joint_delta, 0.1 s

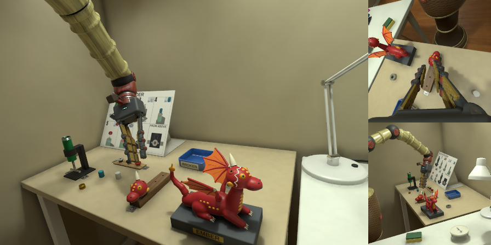R joints -44 57 11 65 -15 83 13, 501 364 127, -24 -58 -78, -65 69 -32, 22. Torso joints 253. Camera 276 -184 371, 58 77 -27, 77 -62 -11

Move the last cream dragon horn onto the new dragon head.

R533466497521482510397502
